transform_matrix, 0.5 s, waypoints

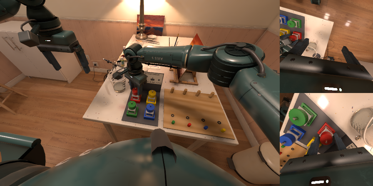R 486 96 89, 0 0 -100, 60 80 0, 48. L 390 314 270, 0 0 -100, 0 100 0, 110. Base. Camera 107 13 492, 66 11 -74, 16 -99 0
right matrix: -0.800 0.599 0.003 0.486 0.599 0.800 -0.001 0.096 -0.003 0.001 -1.000 0.089; gripper: 0.048
left matrix: -1.000 -0.001 0.000 0.390 -0.001 1.000 -0.001 0.314 0.000 -0.001 -1.000 0.270; gripper: 0.110
base: 0.000 0.000 0.000

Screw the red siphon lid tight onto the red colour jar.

right matrix: -0.789 0.614 0.003 0.486 0.614 0.789 -0.001 0.096 -0.003 0.001 -1.000 0.089; gripper: 0.033
